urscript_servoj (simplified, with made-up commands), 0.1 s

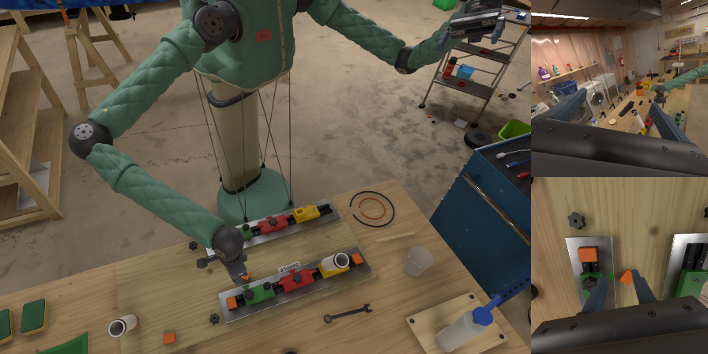R joints 39 76 -55 97 -103 76 121, 665 -639 103, 0 0 -100, -98 20 0, 42. L joints 57 29 -23 105 -83 60 -46, 813 67 681, 26 -96 -7, -88 -21 -42, 110. Torso joints 889. Base. Camera 1075 -866 1124, -48 43 -76, 67 74 -1
right: servoj([0.6765, 1.3253, -0.9648, 1.6944, -1.8039, 1.3224, 2.1068])
right: rq_move(157)
left: servoj([1.0004, 0.4987, -0.4060, 1.8392, -1.4515, 1.0399, -0.7990])
left: rq_move(0)
set_torso([0.889])
set_base([0.000, 0.000, 0.0000])

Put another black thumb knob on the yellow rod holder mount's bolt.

right: servoj([0.6863, 1.3143, -0.9479, 1.5826, -1.7874, 1.3289, 2.0788])
set_base([0.000, 0.000, -0.0001])
